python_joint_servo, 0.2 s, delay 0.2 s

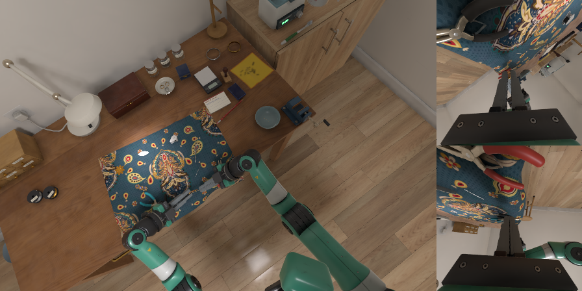R joints -9 63 46 -131 89 112, 535 76 802, 10 78 -61, -99 9 -5, 0. L joints 15 55 63 -122 101 78, 544 136 809, 29 -79 -55, 86 -4 51, 6. Torso joints 95. Base. Camera 359 4 1697, 32 -7 -95, -47 -88 -10
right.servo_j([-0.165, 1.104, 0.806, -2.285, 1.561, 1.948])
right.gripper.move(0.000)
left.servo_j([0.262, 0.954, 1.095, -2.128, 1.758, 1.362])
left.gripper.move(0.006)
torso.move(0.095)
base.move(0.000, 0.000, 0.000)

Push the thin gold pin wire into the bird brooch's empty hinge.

right.servo_j([-0.170, 1.111, 0.797, -2.286, 1.556, 1.949])
left.servo_j([0.262, 0.954, 1.095, -2.129, 1.758, 1.362])
left.gripper.move(0.003)
